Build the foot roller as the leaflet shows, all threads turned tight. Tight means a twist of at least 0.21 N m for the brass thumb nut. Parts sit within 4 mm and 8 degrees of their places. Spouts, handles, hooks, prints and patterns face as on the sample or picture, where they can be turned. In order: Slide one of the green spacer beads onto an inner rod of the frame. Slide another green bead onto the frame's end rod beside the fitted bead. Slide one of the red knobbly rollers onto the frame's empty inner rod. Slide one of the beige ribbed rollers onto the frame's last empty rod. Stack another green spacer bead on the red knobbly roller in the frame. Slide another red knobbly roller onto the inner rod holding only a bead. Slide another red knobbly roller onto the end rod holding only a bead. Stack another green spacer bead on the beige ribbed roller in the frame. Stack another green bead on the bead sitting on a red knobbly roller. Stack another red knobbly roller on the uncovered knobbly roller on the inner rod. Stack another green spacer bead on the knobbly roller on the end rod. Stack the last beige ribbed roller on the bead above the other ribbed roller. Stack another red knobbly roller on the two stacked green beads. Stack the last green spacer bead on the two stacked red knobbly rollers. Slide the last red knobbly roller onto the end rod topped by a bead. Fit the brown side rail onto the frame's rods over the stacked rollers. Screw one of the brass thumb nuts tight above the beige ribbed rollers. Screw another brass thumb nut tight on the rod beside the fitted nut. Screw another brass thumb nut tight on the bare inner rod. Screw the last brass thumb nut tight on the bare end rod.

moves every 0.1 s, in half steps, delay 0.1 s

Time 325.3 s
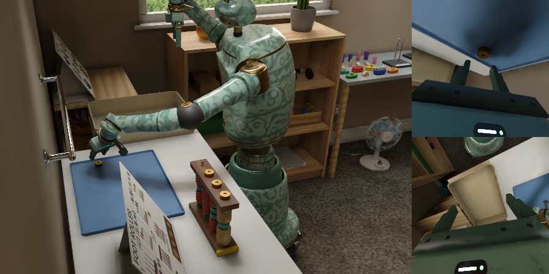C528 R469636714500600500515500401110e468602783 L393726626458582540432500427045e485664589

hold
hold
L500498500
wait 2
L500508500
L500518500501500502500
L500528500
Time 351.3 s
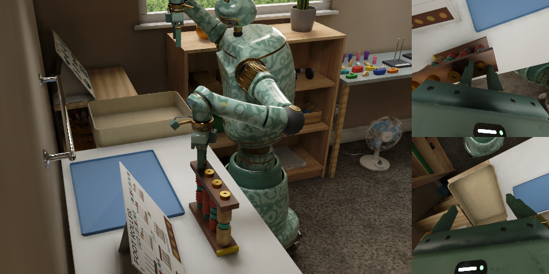C528 R469636714500600500515500401110e469602783 L496690553501600500527500596028e564655563

hold
hold
L503500501500498500514
hold
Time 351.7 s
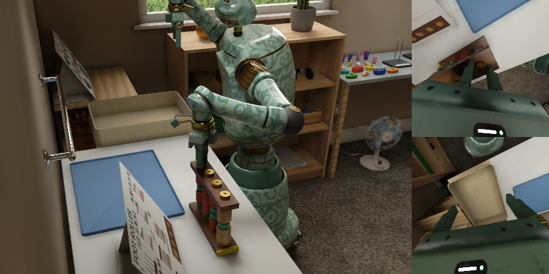C528 R469636714500600500515500401110e469602783 L496690553501600500537500593030e564656563

hold
hold
L500498500500492500500
L500498500500456500500
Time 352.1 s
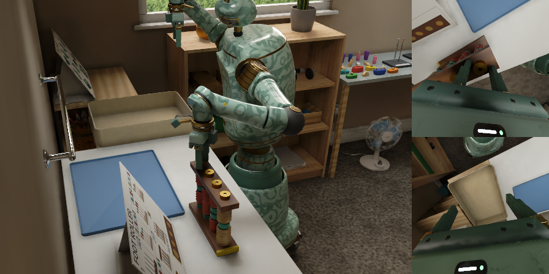C528 R469636714500600500515500401110e469602783 L496690553501600500534500594042e564655563

L500500500500418500500
L500500500500400500500e503494501
L500498500500396500500
L501498502500396500500
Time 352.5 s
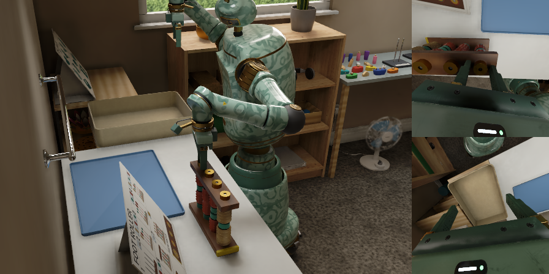C528 R469636714500600500515500401110e469602783 L496690553501600500476500597042e565654563

L501500502500396500500
L500500500498396501500e503496501
L500498500500396500500
L500498500500396500500
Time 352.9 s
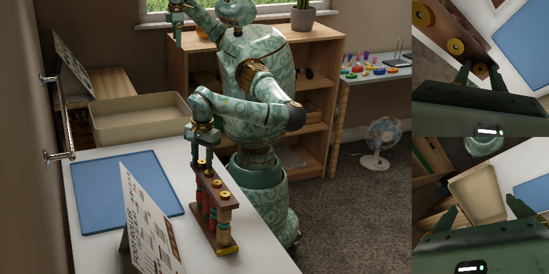C528 R469637714500600500515500401110e469602783 L496690553500600499415501552042e565652563

L501498502500396500500
L503500501500396500500e502496499
L502500499500396500500
L500498500500396500500
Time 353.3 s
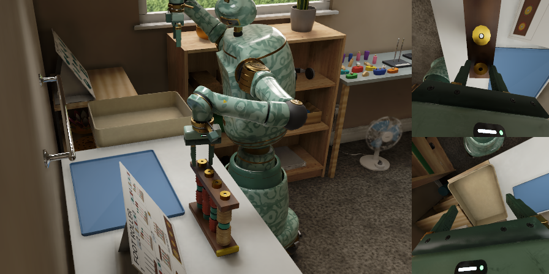C528 R469636714500600500515500401110e469602783 L496690553501600499406500467042e566650563

L501500502500396500500
L501498502500396500500e500496500
L500498500500396500500
L500500500500396500500
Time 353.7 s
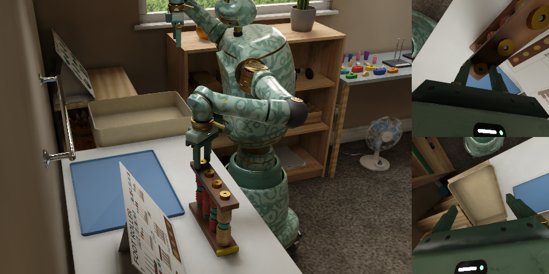C528 R469636714500600500515500401110e469602783 L496690553501600499457500410042e566648563

L501500502500396500500
L501498502500396500500e497496499
L502498499500396500500
L500498500500396500500
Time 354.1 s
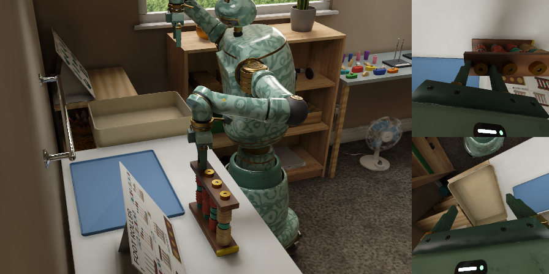C528 R469636714500600500515500401110e469602783 L496690553501600499524499403042e566647563

L500500500500396500500
L501500502500396500500e503494501
L503498501500402500500
L502498499500438500500
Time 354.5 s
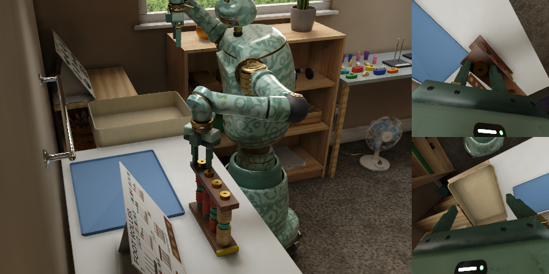C528 R469636714500600500515500401110e469602783 L496690553501600500585499448042e566645563

hold
hold
L501498502499500503460
L501498502499500503460
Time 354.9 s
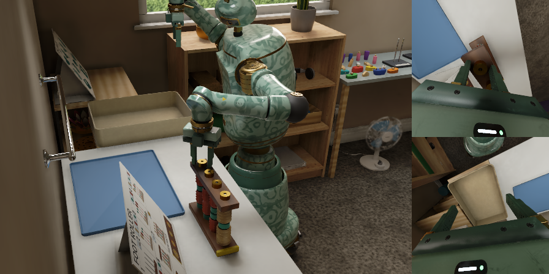C528 R469636714500600500515500401110e469602783 L496690553501600500593499464042e566644563

L500500500500500500472
hold
L500500500500508500500
L500500500500544500500
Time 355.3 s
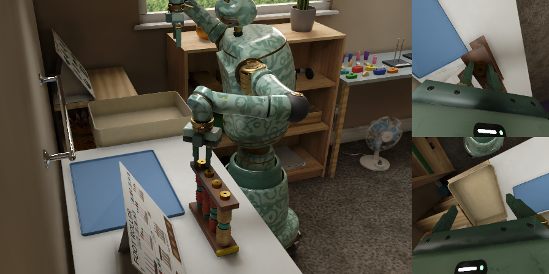C528 R469636714500600500515500401110e469602783 L496690553501600500593499463028e567644563

L500500500500584500500
L500500500500602500500e499516498
L500500500500604500500
L500500500500604500500
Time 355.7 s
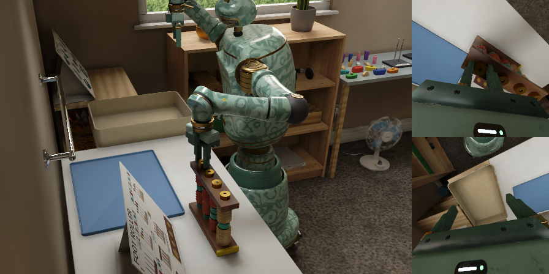C528 R469636714500600500515500401110e469602783 L496690553501600500555499417028e567646563

L500500500500604500500
L500500500500604500500
L500500500500604500500e499514498
L501500502500604500500
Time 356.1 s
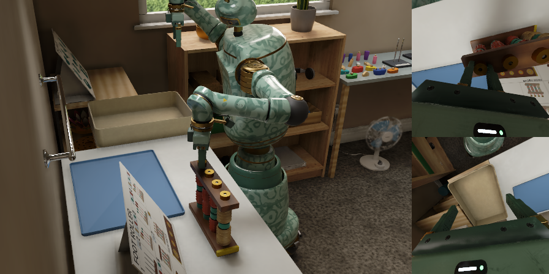C528 R469636714500600500515500401110e469602783 L496690553501600500471500404028e566648563

L499500503500604500500
L499500503500604500500
L499500503500606500500e499514498
L501500502500606500500
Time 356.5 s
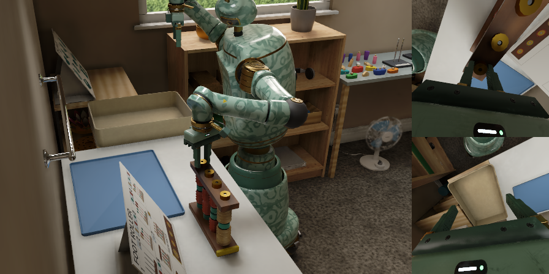C528 R469636714500600500515500401110e469602783 L496690553501600500412501453028e566650563

L501500502500604500500
L501500502500604500500
L501500502500604500500
L501500502500604500500e499512498
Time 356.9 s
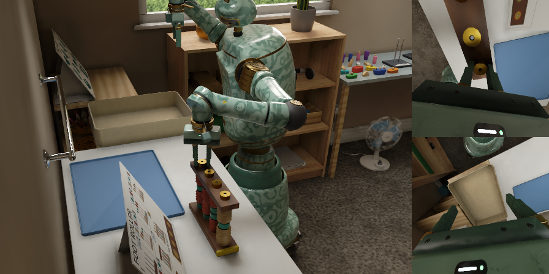C528 R469636714500600500515500401110e469602783 L496690553501600500402501520028e566651563

L501500502500604500500
L501500502500606500500
Re498500501 L501500502500604500500e498512501
L501500502500604500500
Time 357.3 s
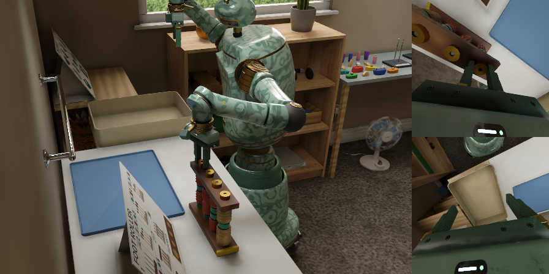C528 R469636714500600500515500401110e468602783 L496690553501600500453501588028e565653563

L501500502500604500500
L501500502500604500500
L503500501500598500500e497512502
L503500501500562500500
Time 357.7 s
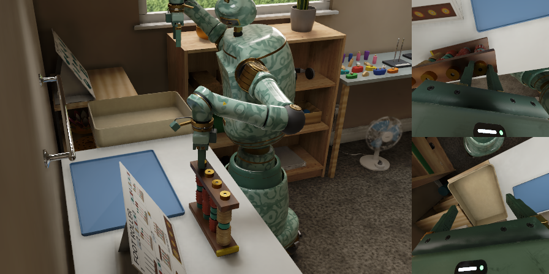C528 R469636714500600500515500401110e468602783 L496690553500600500528500596028e565655563

hold
hold
hold
L503500501500500500514
hold
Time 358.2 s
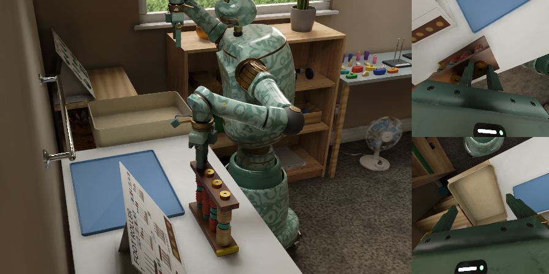C528 R469636714500600500515500401110e468602783 L496690553500600500537500593028e564656563

hold
hold
L500500500500476500500
L500500500500434500500
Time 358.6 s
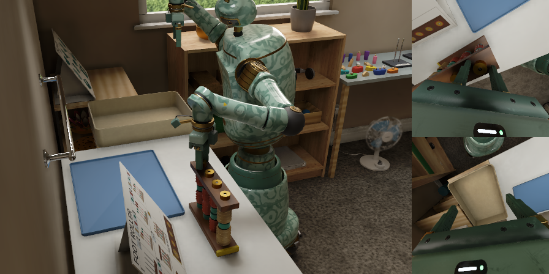C528 R469636714500600500515500401110e468602783 L496691553501600500537500593042e565656563

L500498500500404500500
L500498500500396500500e500494500
L501498502500396500500
L501498502500396500500
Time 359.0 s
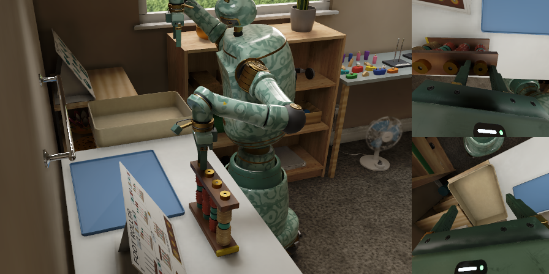C528 R469636714500600500515500401110e468602783 L496691553501600500467501594042e565653563

L501500502500396500500
L500500500500396500500e501494497
L500498500500396500500
L500498500498396501500
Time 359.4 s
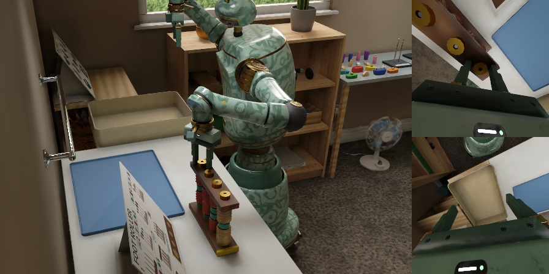C528 R469636714500600500515500401110e468602783 L496691553501600500410501543042e565651563

L500500500500396500500e504496500
L501500502500396500500
L501498502500396500500
L502498499500396500500
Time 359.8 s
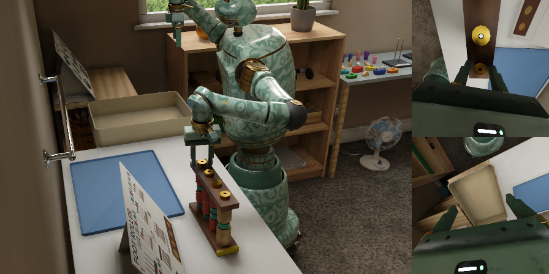C528 R469636714500600500515500401110e468602783 L496691553501600499403500476042e566650563

L502500499500396500500e500496500
L501500502500396500500
L500498500500396500500
L500498500500396500500
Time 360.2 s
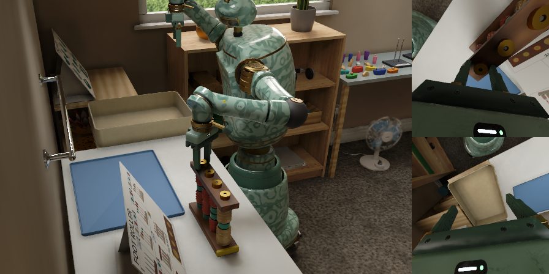C528 R469636714500600500515500401110e468602783 L496690553501600499457500410042e566648563

L501500502500396500500e497496499
L503500501500396500500
L500498500500396500500
L500498500500396500500
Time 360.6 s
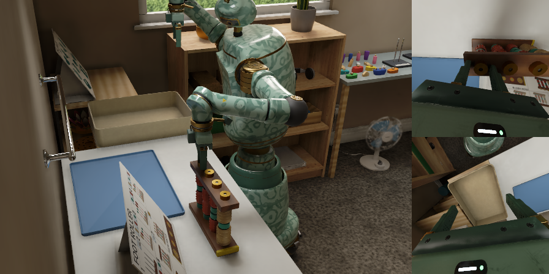C528 R469636714500600500515500401110e468602783 L496690553501600499524499403042e566647563

L501498502501396502500e503494501
L503500501500396500500
L502500499500420500500
L500500500500460500500
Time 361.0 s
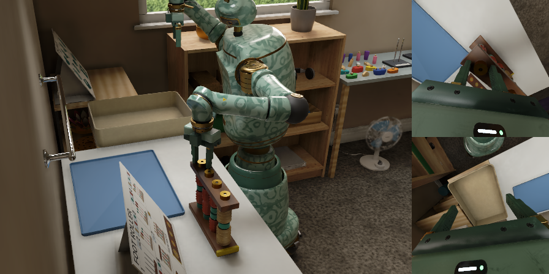C528 R469636714500600500515500401110e468602783 L497690553501600500589499455042e567644563

hold
hold
L501498502500502500460
L501498502500500500460
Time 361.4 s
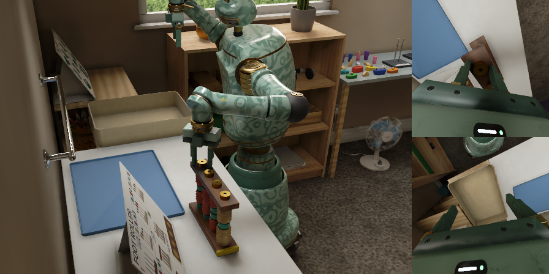C528 R469636714500600500515500401110e468602783 L496690553501600500593499464042e567644563

L500500500500500500462
L500500500
L500500500500524500500
L500500500500566500500
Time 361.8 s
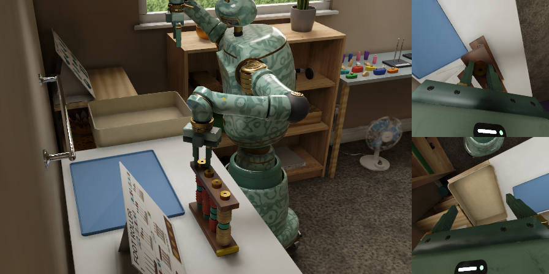C528 R469636714500600500515500401110e468602783 L496690553501600500592499462028e567644563

L500500500500596500500e502514499
L500500500500604500500
L500500500500606500500
L500500500500606500500
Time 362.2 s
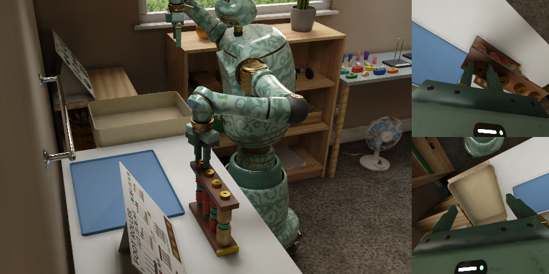C528 R469636714500600500515500401110e468602783 L497690553501600500555499416028e566646563

L500500500500606500500e497510499
L498500501500606500500
L498500501500606500500
L499500503500606500500e499512498
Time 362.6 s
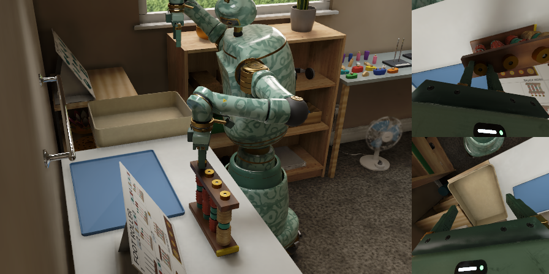C528 R469636714500600500515500401110e468602783 L497690553501600499479500402028e566647563

L499500503500606500500
L499500503500606500500
L499500503500606500500
L499500503500606500500e499512498
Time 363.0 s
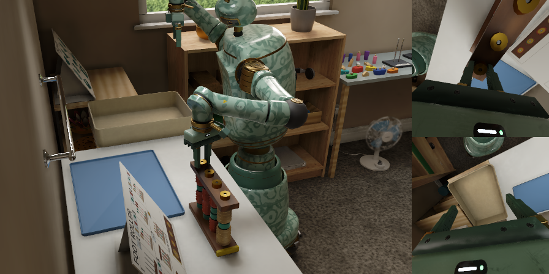C528 R469636714500600500515500401110e468602783 L496690553501600499415500447028e566649563

L501500502500606500500
L501500502500606500500
L501500502500606500500e499510498
L501500502500606500500
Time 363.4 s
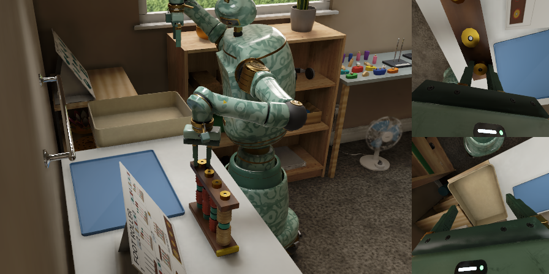C528 R469636714500600500515500401110e468602783 L496691553501600499403501523028e566651563

L501500502500606500500
Re500498500 L501500502500606500500e497512499
L501500502500606500500
L501500502500606500500
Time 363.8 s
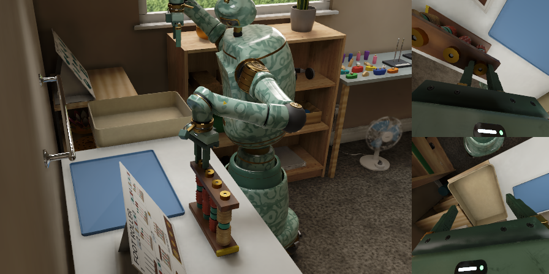C528 R469636714500600500515500401110e468602783 L496691553500600500458500591028e565654563

L503500501500606500500e497512502
L503500501500606500500
L503500501500582500500
L503500501500540500500
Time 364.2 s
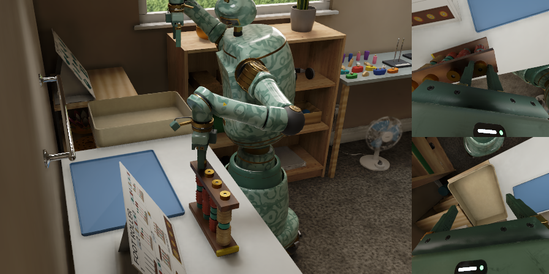C528 R469636714500600500515500401110e468602783 L496691553500600500526500597028e565655563

hold
hold
L501500502500504500500
hold
hold
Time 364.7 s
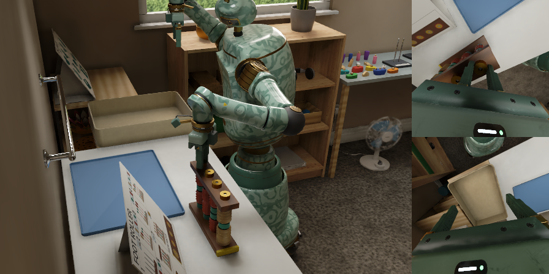C528 R469636714500600500515500401110e468602783 L496691553500600500541500591029e565656563

hold
L501500502500502500510
hold
hold
hold
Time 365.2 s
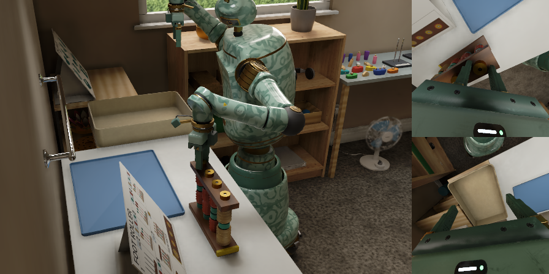C528 R469636714500600500515500401110e468602783 L496691553500600500542500591039e565656563

L500494500
L500484500
L499468503500500500512
L498450505500498500500
L487442521500490500530
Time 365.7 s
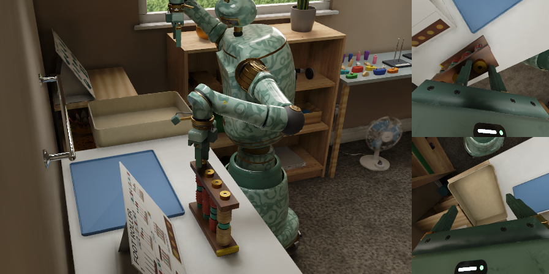C528 R469636714500600500515500401110e468602783 L496687553500600500542500591043e564654563

L472444548500478500500
L461454568499470498513
L457462575500466500500
L457466575500464500512
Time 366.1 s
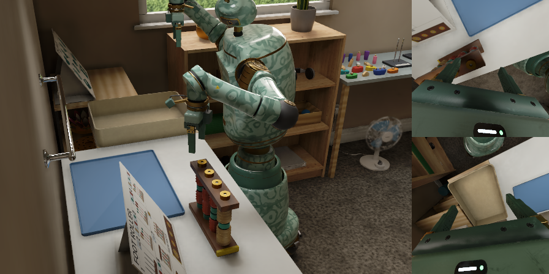C528 R469636714500600500515500401110e468602783 L489675564500600499526501597086e554647560

L457468575500464500500
L461472568502468499509
Re501500502 L467474560503472501500e453470502
L476478546501478502503e466470505
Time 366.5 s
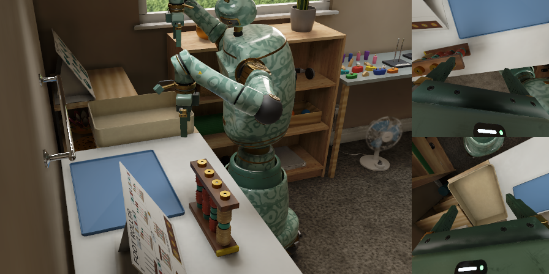C528 R469636714500600500515500401110e468602783 L480669579501600499501501600107e542642560

L485484529501486502500e478476506
L493494516500492500500
hold
L501498502
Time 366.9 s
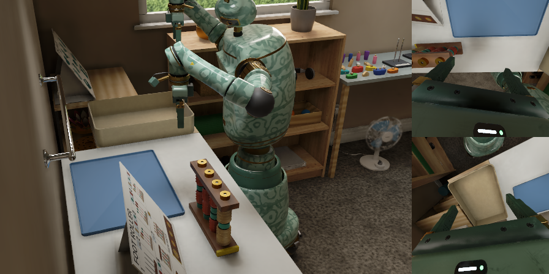C528 R469636714500600500515500401110e468602783 L477666585500600499491501600110e539639561

hold
hold
L500500500
hold
